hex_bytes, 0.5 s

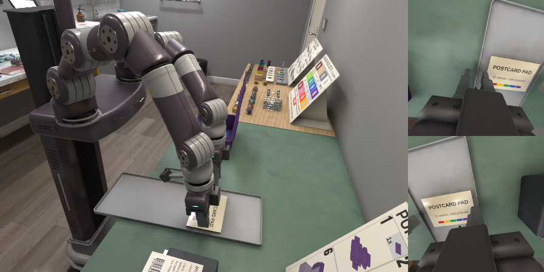R 23 525 457, 12 99 2, -20 5 -98, 0. L 60 528 633, 9 99 -8, -21 -6 -98, 28. Base. Camera 574, 2 51 86, 100 -5 0

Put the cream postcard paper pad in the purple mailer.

7E179E93B800800800FFF7ED79F9418077FC801841800800800
